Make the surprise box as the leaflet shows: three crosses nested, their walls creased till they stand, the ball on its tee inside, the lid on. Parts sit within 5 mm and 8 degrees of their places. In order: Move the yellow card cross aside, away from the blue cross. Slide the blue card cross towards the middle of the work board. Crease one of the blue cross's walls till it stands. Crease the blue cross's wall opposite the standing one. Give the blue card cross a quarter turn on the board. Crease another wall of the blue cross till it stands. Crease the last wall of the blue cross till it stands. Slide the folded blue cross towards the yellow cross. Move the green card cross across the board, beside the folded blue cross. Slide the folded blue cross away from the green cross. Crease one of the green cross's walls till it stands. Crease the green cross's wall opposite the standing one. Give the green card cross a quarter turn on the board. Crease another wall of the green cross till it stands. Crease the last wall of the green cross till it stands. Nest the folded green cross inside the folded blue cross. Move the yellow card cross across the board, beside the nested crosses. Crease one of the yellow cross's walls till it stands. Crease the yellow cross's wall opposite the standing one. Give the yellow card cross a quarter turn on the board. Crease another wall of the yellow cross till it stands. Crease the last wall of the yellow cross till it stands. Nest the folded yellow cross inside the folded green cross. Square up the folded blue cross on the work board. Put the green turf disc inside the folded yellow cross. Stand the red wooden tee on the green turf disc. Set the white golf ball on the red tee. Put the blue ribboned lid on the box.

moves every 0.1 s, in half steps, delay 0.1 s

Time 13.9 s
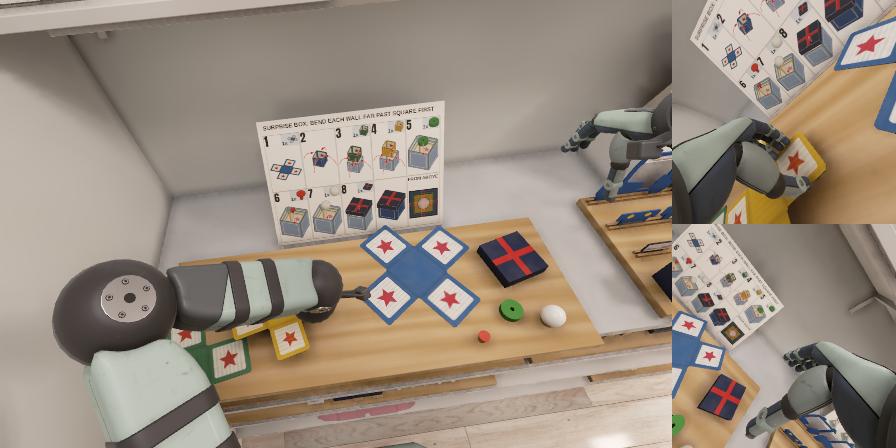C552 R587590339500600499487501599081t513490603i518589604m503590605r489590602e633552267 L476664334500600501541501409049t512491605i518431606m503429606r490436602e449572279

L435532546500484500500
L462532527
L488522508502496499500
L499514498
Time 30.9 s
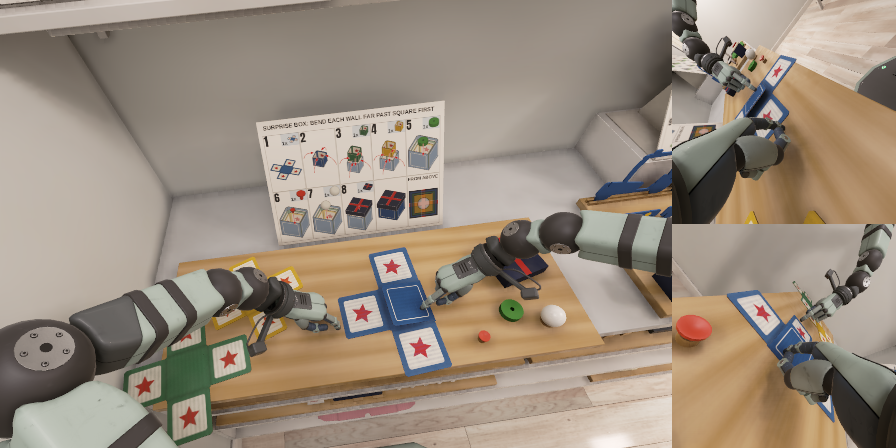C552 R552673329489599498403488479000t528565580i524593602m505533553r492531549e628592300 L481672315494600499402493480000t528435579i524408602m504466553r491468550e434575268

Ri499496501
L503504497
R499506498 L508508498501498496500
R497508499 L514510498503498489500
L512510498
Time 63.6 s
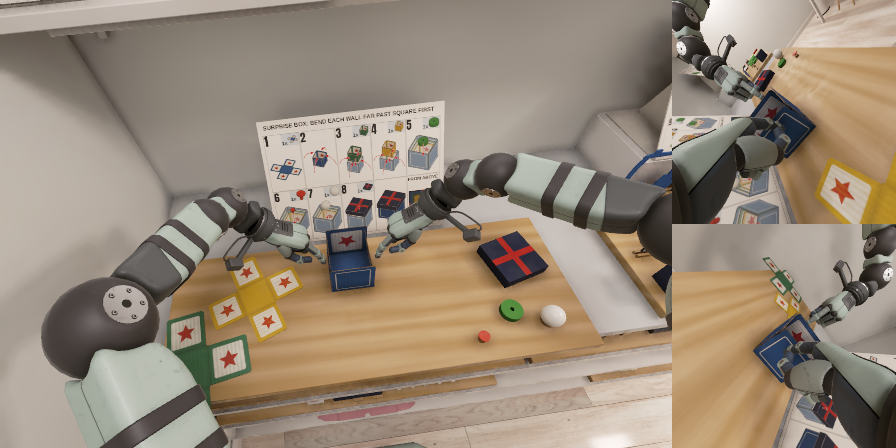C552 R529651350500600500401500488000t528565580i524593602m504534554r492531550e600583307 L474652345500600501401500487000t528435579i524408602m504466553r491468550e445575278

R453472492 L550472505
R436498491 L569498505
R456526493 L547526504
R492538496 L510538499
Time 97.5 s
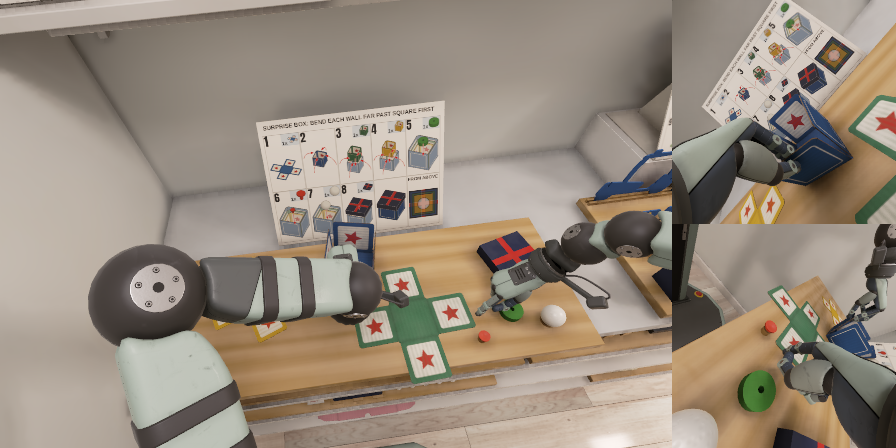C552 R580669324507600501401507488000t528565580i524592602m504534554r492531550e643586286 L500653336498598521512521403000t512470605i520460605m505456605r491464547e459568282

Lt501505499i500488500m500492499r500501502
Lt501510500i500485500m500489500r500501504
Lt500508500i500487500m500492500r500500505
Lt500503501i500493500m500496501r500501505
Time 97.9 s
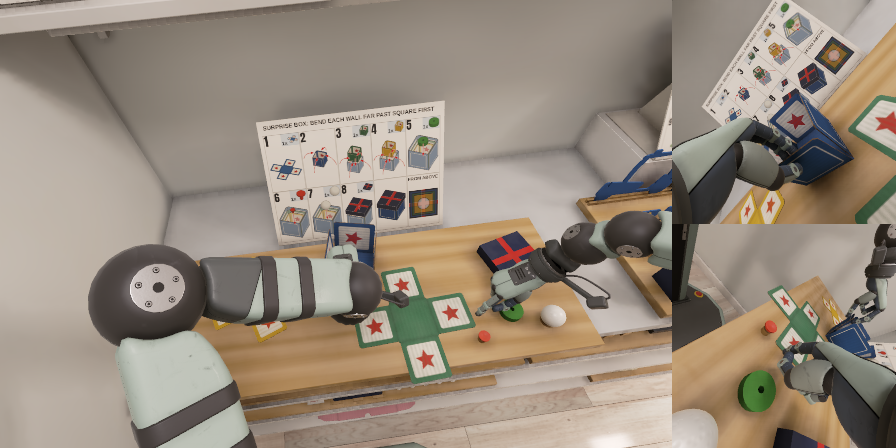C552 R580669324507600501401507488000t528565580i524592602m504534554r492531550e643586286 L500653336498598521512521403018t513477604i520447605m505446605r491465550e459568282

Lt500499500i500499500r500501505
hold
Lt500498500
L499496498
L499488498
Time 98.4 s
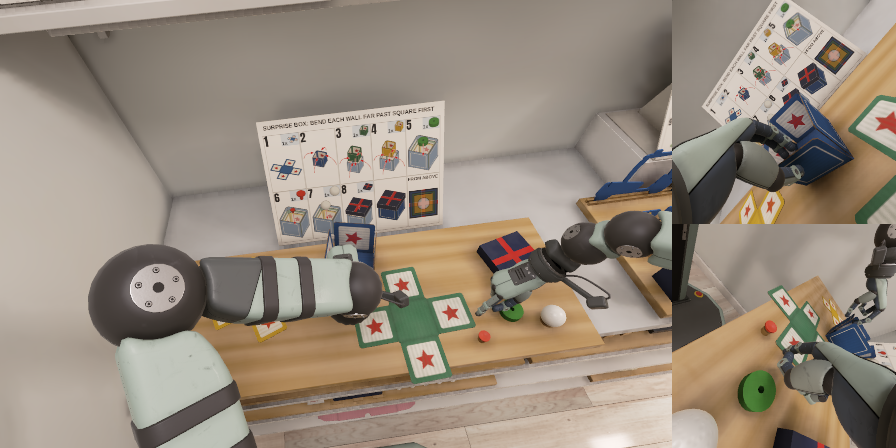C552 R580669324507600501401507488000t528565580i524592602m504534554r492531550e643586286 L500653336498598521512521403019t513476604i520445605m505446605r491466555e459568282

L499474496
L499456496
L499446498
L497462499
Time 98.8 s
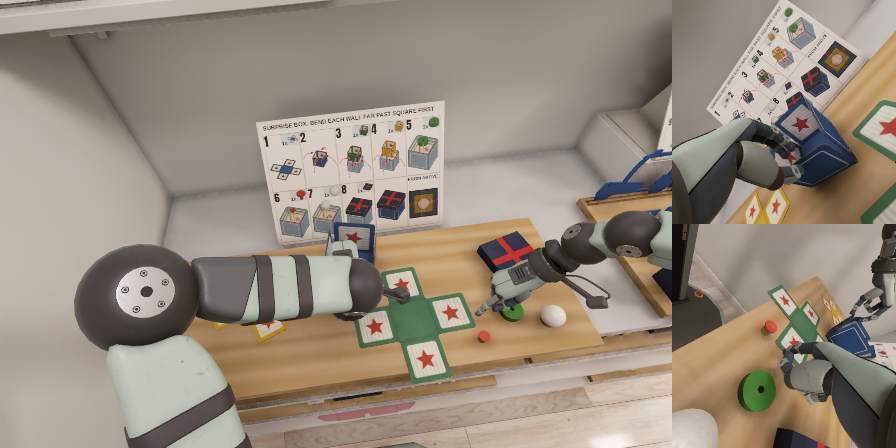C552 R579669324507600501401507488000t528565580i524592602m504534554r492531550e643586286 L501648336498598521512521403018t513476604i520446605m505446605r491466555e458565280

hold
L499498498
Le497506505
hold
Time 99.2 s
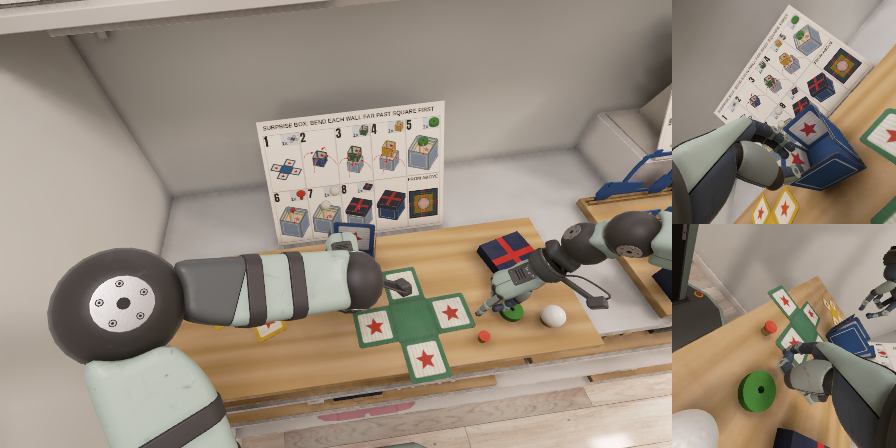C552 R579669324507600501401507488000t528565580i524592602m504534554r492531550e643586286 L501643336498598521512521403018t513476604i520446605m505446605r491466555e457563278

hold
Li500499500
Lt512495500i501489501m500496501r500500501
Lt532481493i502469498m500476504r500501513
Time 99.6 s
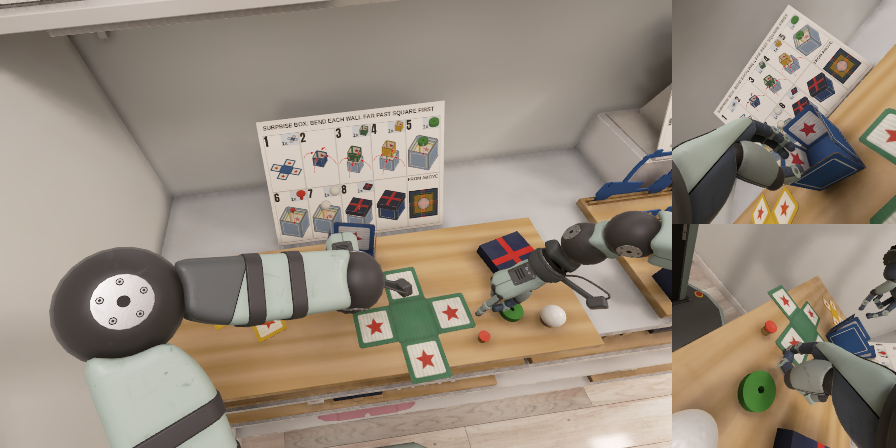C552 R579669324507600501401507488000t528565580i524592602m504534554r492531550e643586286 L501643336498598521512521403018t513476604i520445605m505446605r491466555e457563278

Lt542465481i503448487m500449497r498479540
Lt532453468i502447477m499438485r495436541
Lt505451462i500465480m498448477r494417518
Lt493467473i499485488r496428489
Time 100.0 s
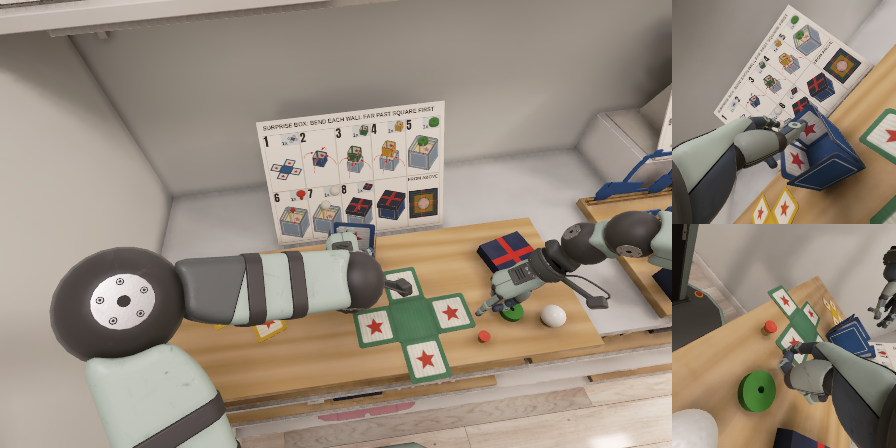C552 R580669324507600501401507488000t528565580i524592602m504534554r492531550e643586286 L501643336498598520512521403033t559431576i523387588m505383597r487415602e457563278

Lt494486488i500494495m499493493r499471487
Lt497499501i501501501m500508506r500493494
Lt497507509i501509508m500547519r501521512
Lt489512513i502518514m500582498r504565507
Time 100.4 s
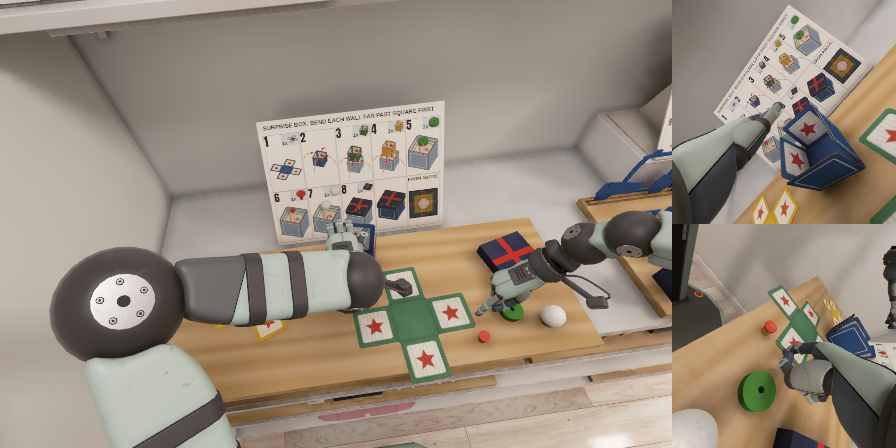C552 R580669324507600501401507488000t528565580i524592602m504534554r492531550e643586286 L501643336498598521512521403020t550418568i523385587m504386598r486387590e457563278

Lt481515512i501522514m501581464r506583475
Lt481512507i501517510m502551451r505564454
Lt486508504r502525454
Lt494504501i500504502m500502487
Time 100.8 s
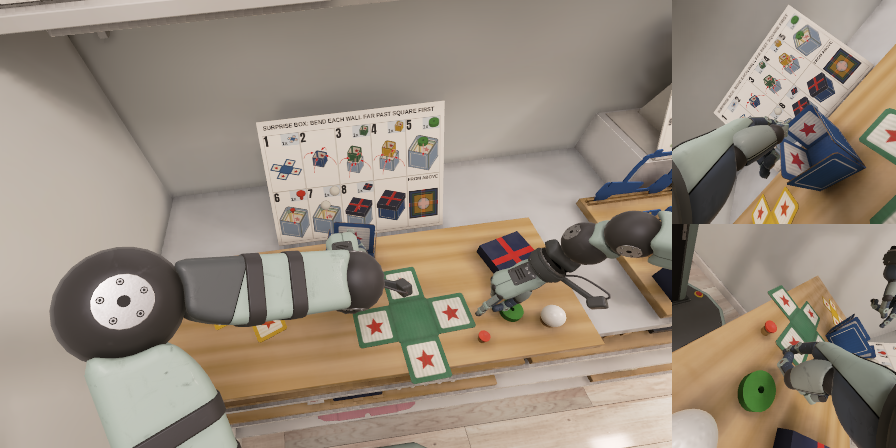C552 R580669324507600501401507488000t528565580i524592602m504534554r492531550e643586286 L501643336498598521512521403000t529432580i524406601m505467561r492470558e457563278

Lt498502500m500500494r500499492
R499498498500498500500 L500498494500504500500m500499496r500499497
R499498498500494500500 L510498478499522503500t500501499r500500498
R497498499502490499500 L521498462499540503500
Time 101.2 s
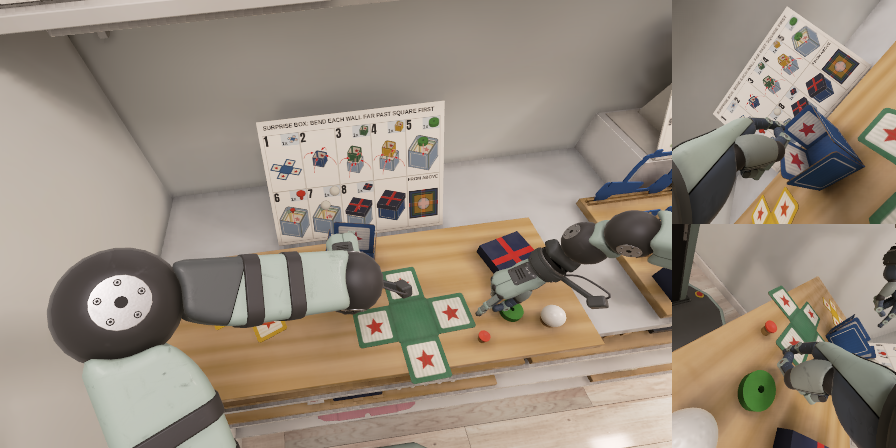C552 R580669324506600501401506487000t528565580i524592602m504534554r492531550e643586286 L501643335498598520509520402000t528434580i524407602m505467555r492468550e457563277

R497498499502492499500 L524498452498548501500
L524498450498550501500
L525500454498552501500
L524506458498552501500e440544477
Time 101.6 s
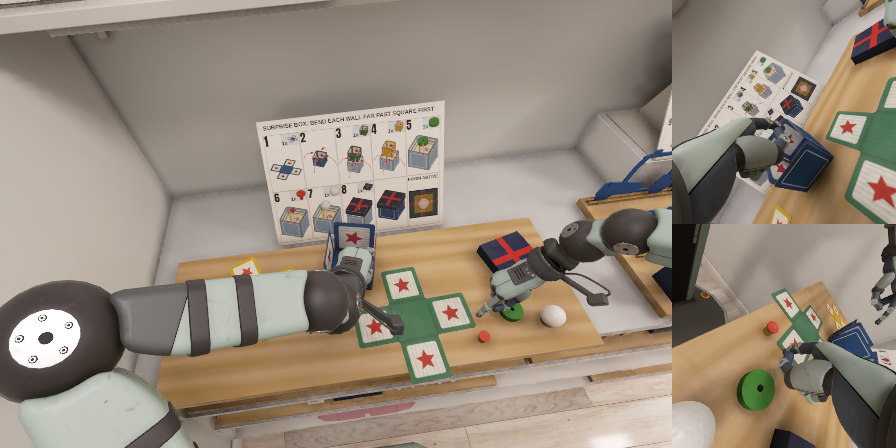C552 R579669324507600502402507483000t528565580i524592602m504534554r492531550e642585287 L507643326503598519474519405000t528434579i524407602m505466554r491469549e445565272

L520514464498552501500e446550482
L515522470497552503500e456548487
L511530475497552503500
R499498498 L511536482498550501500
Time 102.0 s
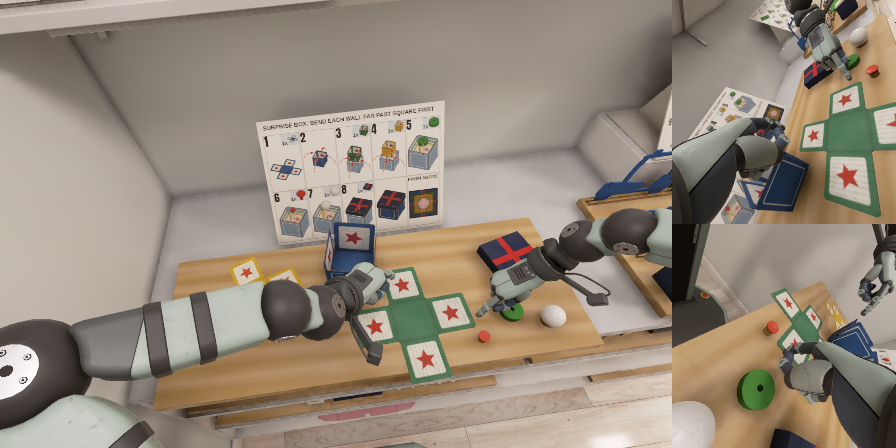C552 R579669324507600502402507483000t528565580i524592602m504534554r492531550e642585287 L512648318509599513435516425000t528434579i524407602m505466554r491469549e433577267

L506542487498550501500
L505548490498552501500
L504552492498552501500
L504556492499550503500
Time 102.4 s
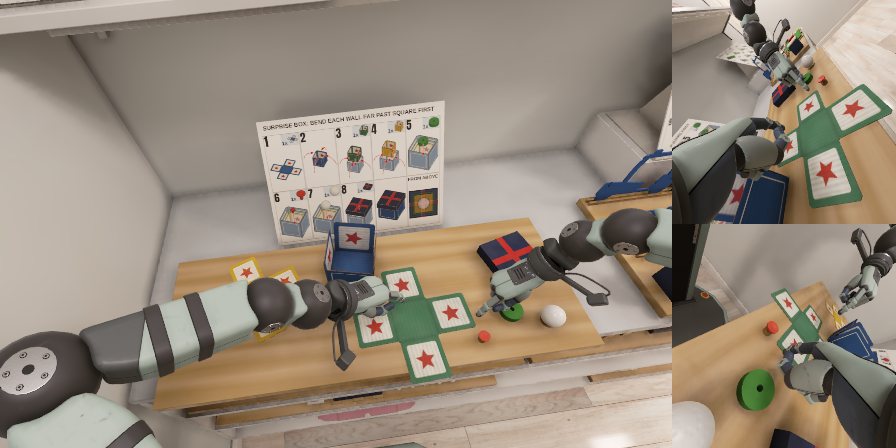C552 R579669324507600502402507483000t528565580i524592602m504534554r492531550e642585287 L513658316512599507412514455000t528434579i524408602m505466554r491469549e431585269

L502562493499548503500
L502564493498542501500
L501542496498526501500
hold
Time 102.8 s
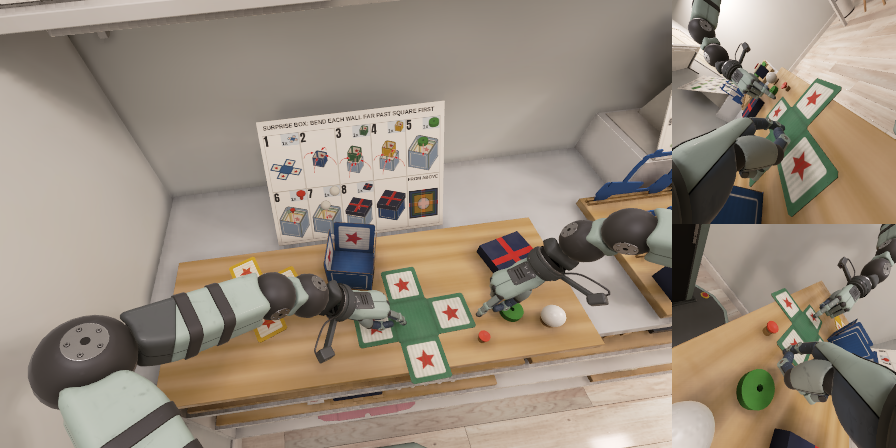C552 R579669324507600502402507483000t528565580i524592602m504534554r492531550e642585287 L514671315512599502402512482000t528434579i524408602m505466554r491469549e435590276

hold
hold
hold
hold
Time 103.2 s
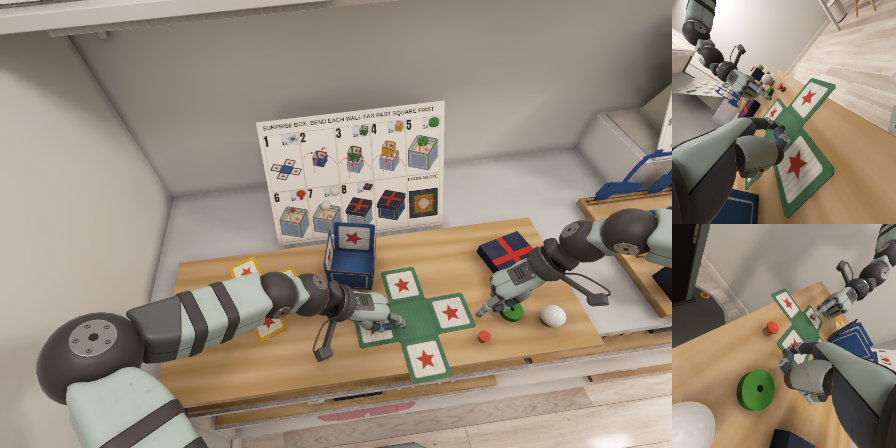C552 R579669324507600502402507483000t528565580i524592602m504534554r492531550e642585287 L514671315512599502402512483000t528434579i524408602m505466554r491469549e435590276

L500500500
hold
hold
hold
R501506496 L501510497
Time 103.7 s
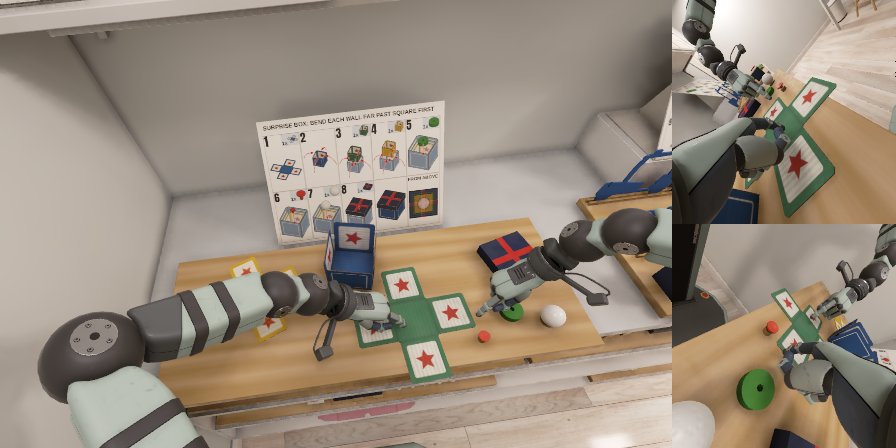C552 R579669324507600502402507483000t528565580i524592602m504534554r492531550e642585287 L514671315512599502402512482000t528434579i524408602m505466554r491469549e435590276

R501514496499498498500 L499520496
R501514496 L499522496e499520504
R499510498 L499518498
L499510498
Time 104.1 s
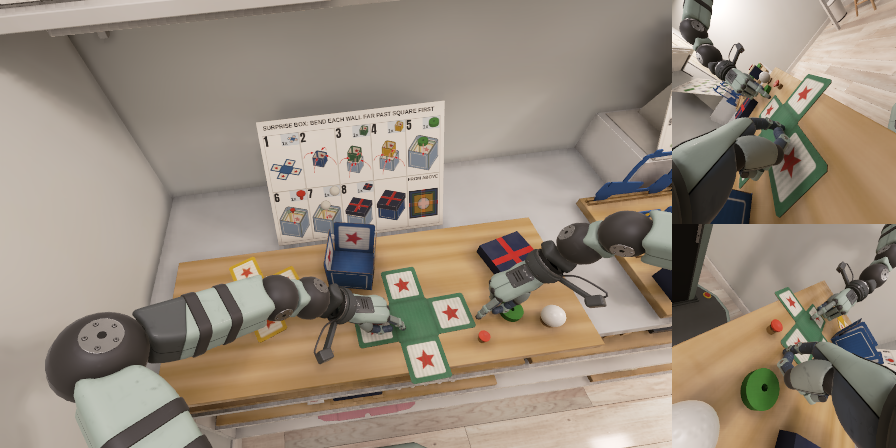C552 R580671324507600501402507482000t528565580i524592602m504534554r492531550e641586288 L514675315512599502402512482000t528434579i524407602m505466554r491469549e435593277

Ri500501499
Li500502501
hold
R499502498500500500500
R491506497498500507500i499500500 L499506496
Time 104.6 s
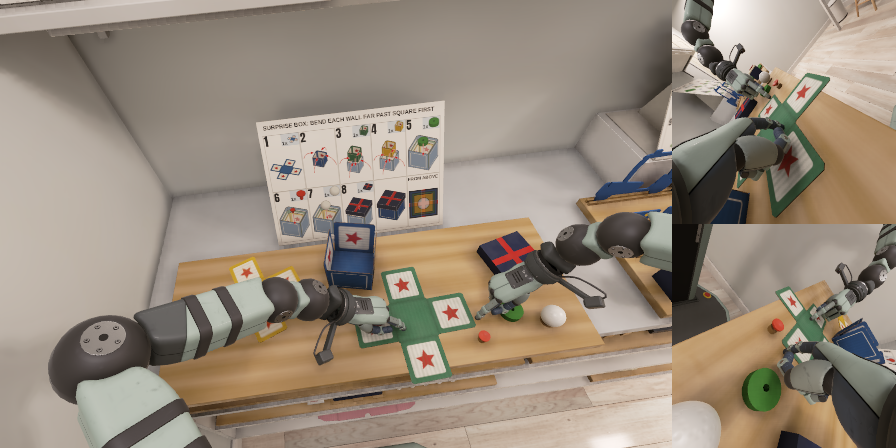C552 R579672324507600501402507482000t528565580i525593601m504534554r492531550e641586288 L514675315513599502402513482000t528434579i524406601m505466554r491469549e435594277

R484512495498500513500 L499508496i500503501
R488510495i499500500 L499510498
R495508497501500502500 Li500503501
R496502499i500504499
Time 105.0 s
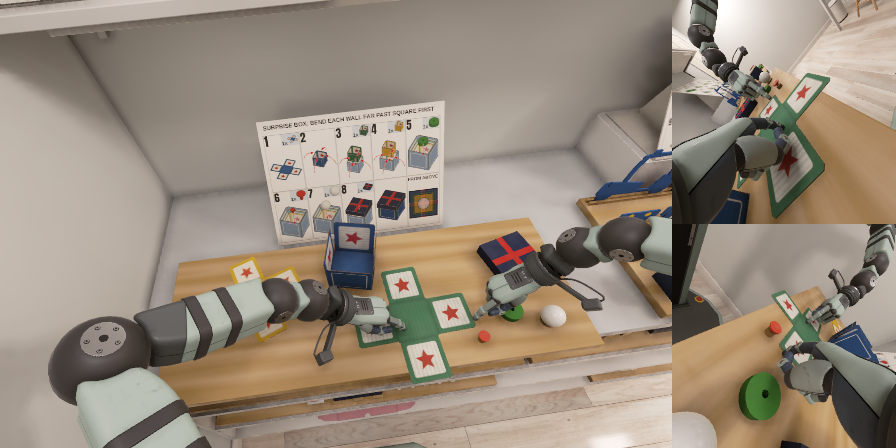C552 R577672323500600500402500482000t528565580i524589603m504534554r492531550e642589288 L514675315514599503403514482000t528434579i525407602m505466554r491469549e435594277

R497498499
R497492499500502500500i500505499 Li499503502
R496486499501502502500 L499508496
R495478497501500504500i500506498 Li498504502
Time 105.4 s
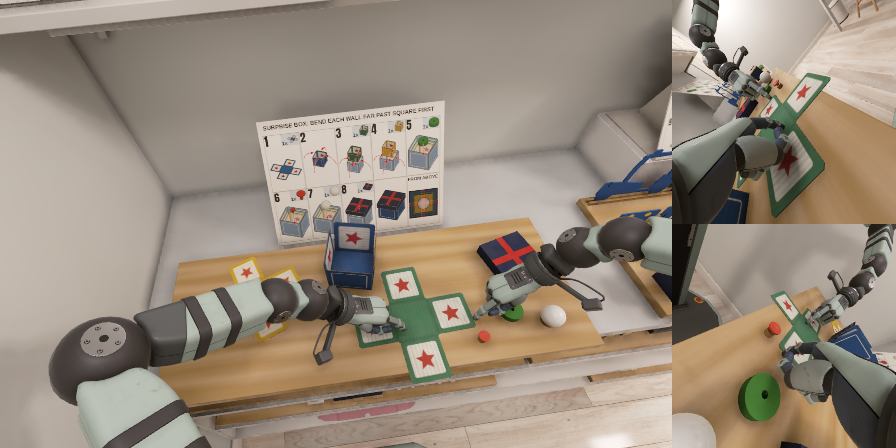C552 R577672323499600499402499482000t528565580i524588603m504534554r492531550e643588287 L514675315514599502403514482000t528434579i525406601m505466554r491469549e435594276

R493476498500500506500i500506498
R491478499498500513500 Li499503501
R489478499497500518500i501507498 Li499503501
R484478497496500520500 Li499504501
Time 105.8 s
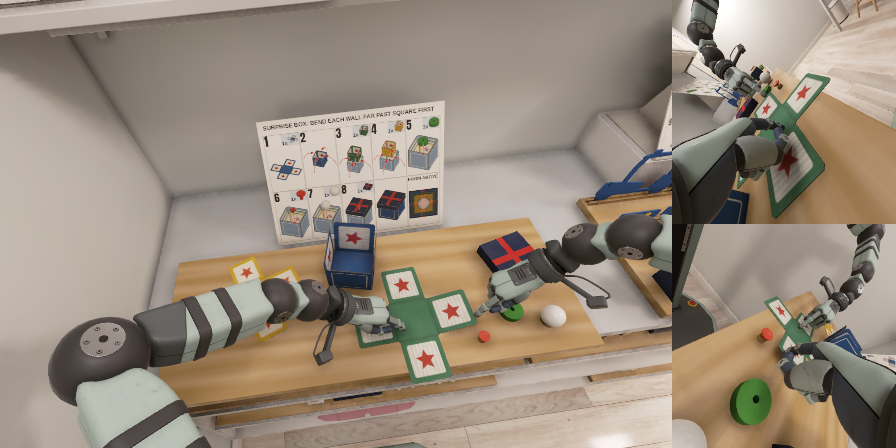C552 R576667323492600498402492482000t528565580i524587604m504534554r492531550e645589285 L514675315514599503403514483000t528434579i524407602m505466554r491469549e435594276

R477478495498500520500i500508497
R467476494498500513500i500510496
R460472492498500507500 Li499504502
R453472490i501506497e489500512
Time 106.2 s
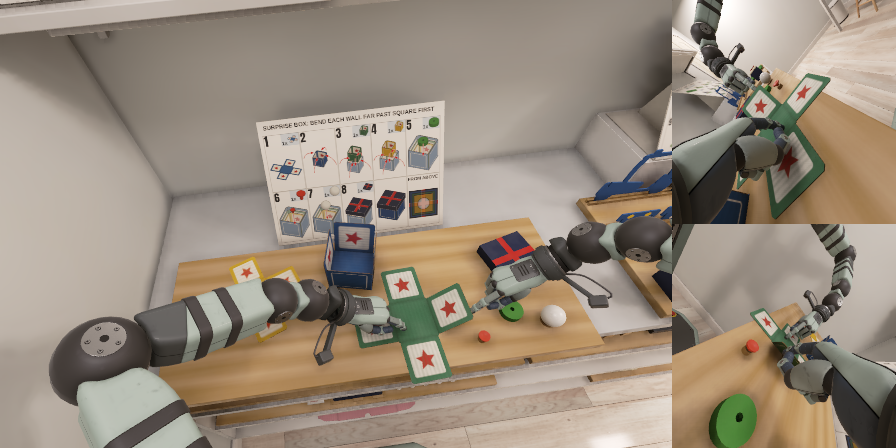C552 R571662322481598496404480482000t528565580i524594601m504534554r492531550e646590284 L514675315514599502403514483000t528434579i524407601m505466554r491469549e435594276

R446476490502500499500 Li499505502
R441482488503500489500i501503498 Li499506502
R437486489504500480500i500499500
R443502493505500475500i500495502
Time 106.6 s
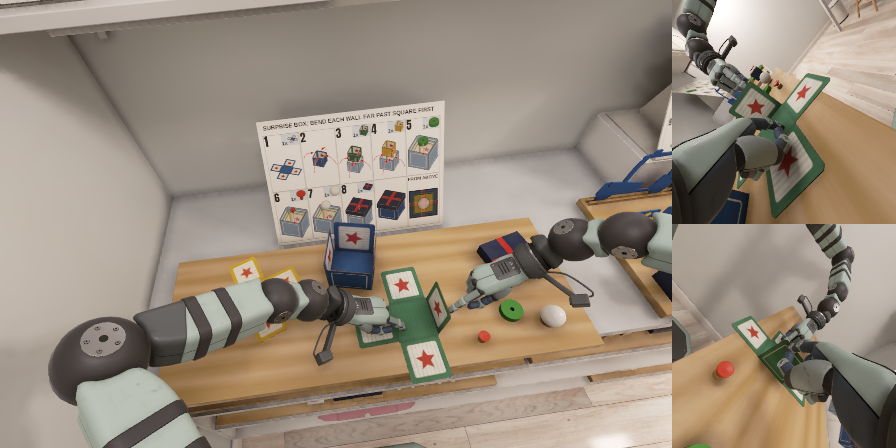C552 R559658320486599497403486482000t528565580i525598599m504534554r492531550e639586290 L514675315514599503403514483000t528434579i524407602m505466554r491469549e435594276

R455520498505500475500i500495503
R474538498503500484500i500496502
R489548499 L497506497i499506502
R504546501499500504500 L491492497500500506500i499507502
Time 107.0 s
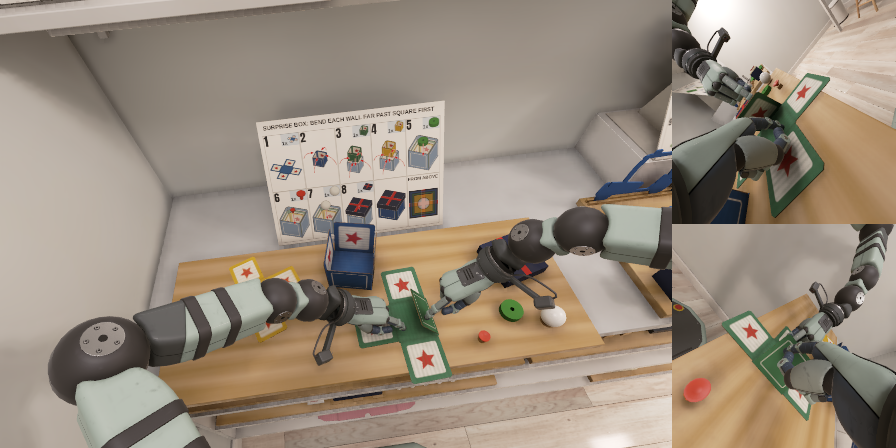C552 R551662320500600500402500482000t528565580i525594602m504534554r492531550e630583296 L514675315514599502403514483000t528434579i524406601m505466554r491469549e435594277

R513538500499500511500i500499500 L477478493499500511500
R514530498498500513500 L446472484497500518500
R512524498498500513500 L419474476497500524500i501499500
R506514498 L417484478498500520500i501496499
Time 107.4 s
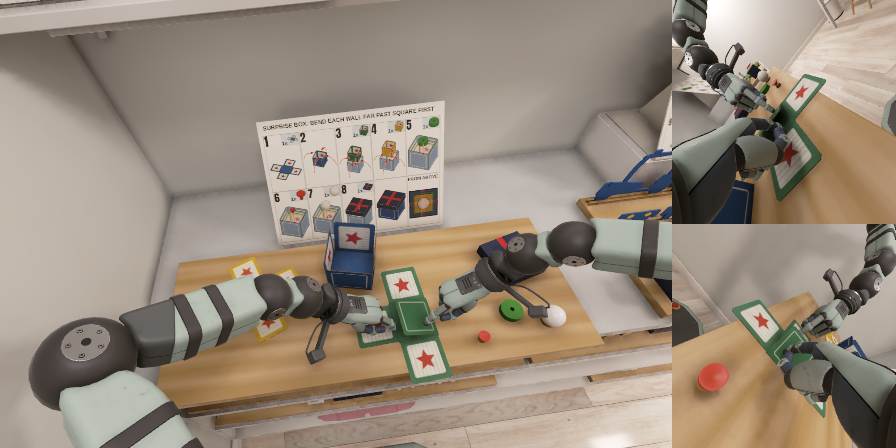C552 R553672320493600498402492482000t528565580i524592602m504534554r492531550e633591296 L505671313505600501402505482000t528434579i523413603m505466554r491469549e431587270

Ri499499500 L432492486498500513500i501495499
R499504498500500500500 L442498489497500511500e484496476
L449500491497500509500
Ri499498501 L471504495
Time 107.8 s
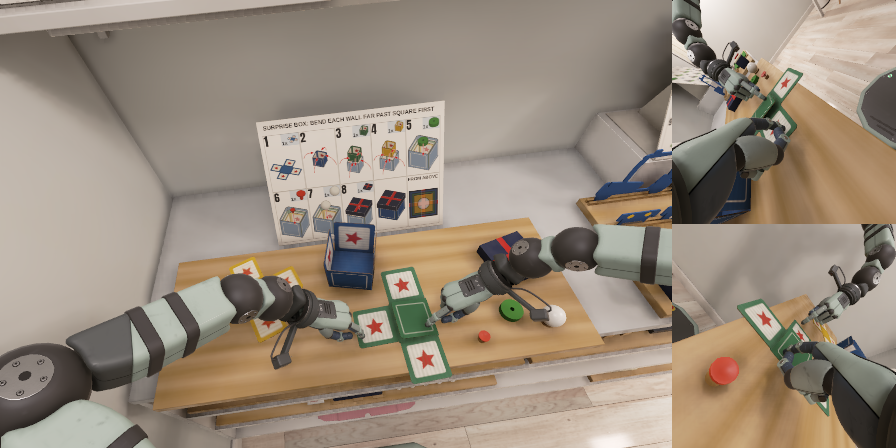C552 R553673320490599498402490482000t528565580i524592601m504534554r492531550e633592296 L492670310496600500402496482000t528434579i524408602m505466554r491469549e428585265

R500504500 L495508497
L504512499501500502500
L504510499
L502506499
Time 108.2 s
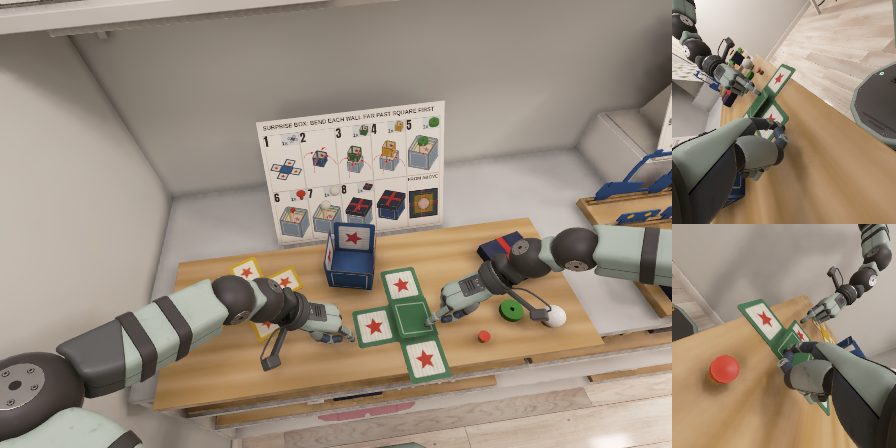C552 R553673320489599498402489482000t528565580i524593601m504534554r492531550e633592296 L488671309493600499402493482000t528434579i524408602m505466554r491469549e427585264

hold
Li500499500
Ri500496502 Li500499499
L501502497499500498500
R499506496 L508506499502500493500i500499499
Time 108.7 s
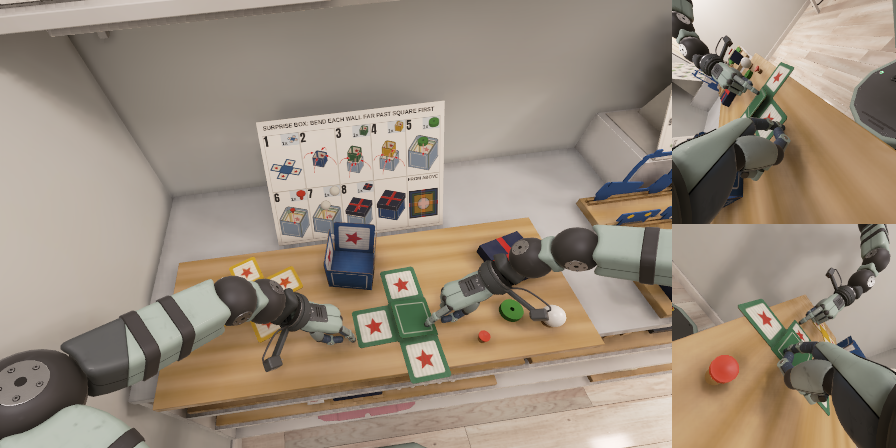C552 R553673320489599498402489482000t528565580i524593602m504534554r492531550e633592296 L489672309493600499402493482000t528434579i524407602m505466554r491469549e427586265

R499508496i499496502 L513510500502500487500i499500500
R499508496 L508508499
Li500498499
L502502499500500500500
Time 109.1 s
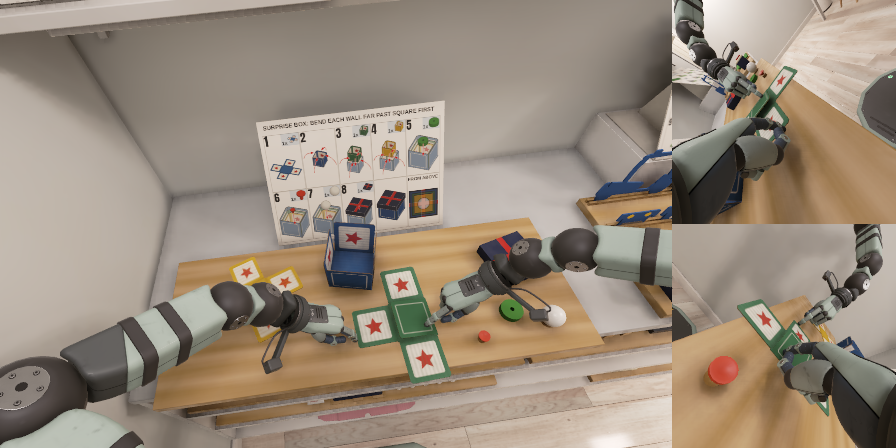C552 R553673320489599498402488482000t528565580i524592603m504534554r492531550e633592296 L490673309500600500402500482000t528434579i524410603m505466554r491469549e426588264

L502496499i500497499
L502490499i500497499
L502484499501500497500
Ri499498500 L504480499i500496499
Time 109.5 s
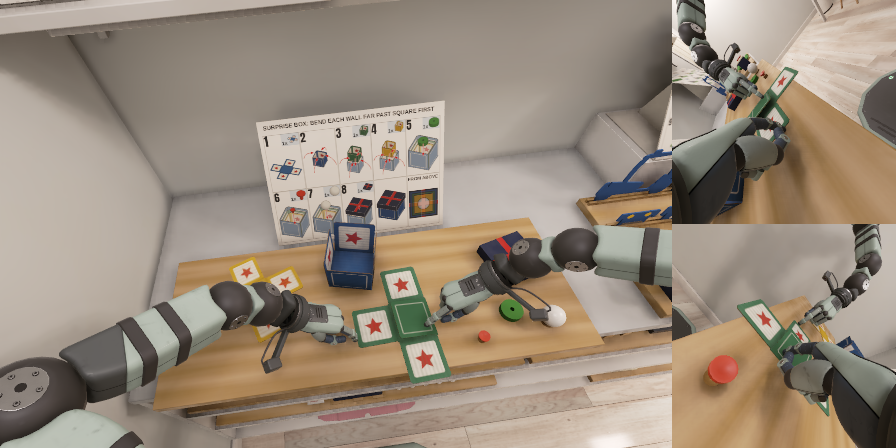C552 R553673320488599498402488482000t528565580i524592603m504534554r492531550e633592296 L490672309501600500402501482000t528434579i524411603m505466554r491469549e426588264

L504476501503500495500
L506478500502500487500i500495498
Ri499497501 L509480501504500480500i501493498
L513480502504500480500i501492497
